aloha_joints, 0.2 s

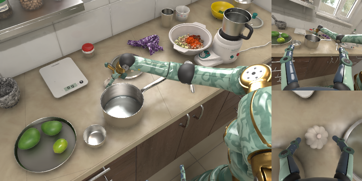R joints 55 30 -27 55 -145 69 -81, 576 -310 39, 50 -5 -87, -11 -99 0, 62, tips 0 -37 97, 0 36 97. L joints -7 37 30 141 -71 62 -112, 293 158 245, 48 -87 -7, -85 -49 21, 83, tips 0 50 96, 0 -49 97. Torso joints 446. Camera 329 394 875, 11 -62 -78, -98 -18 0
[-0.126, 0.648, 0.528, 2.454, -1.246, 1.088, -1.948, 1.00, 0.000, 0.050, 0.096, 0.000, -0.049, 0.097, 0.956, 0.521, -0.471, 0.957, -2.527, 1.202, -1.416, 0.74, 0.000, -0.037, 0.097, 0.000, 0.036, 0.097, 0.446]

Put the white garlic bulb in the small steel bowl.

[-0.126, 0.648, 0.529, 2.454, -1.246, 1.088, -1.949, 1.00, 0.000, 0.050, 0.096, 0.000, -0.049, 0.097, 0.958, 0.500, -0.482, 0.885, -2.527, 1.141, -1.439, 0.76, 0.000, -0.037, 0.097, 0.000, 0.037, 0.097, 0.446]
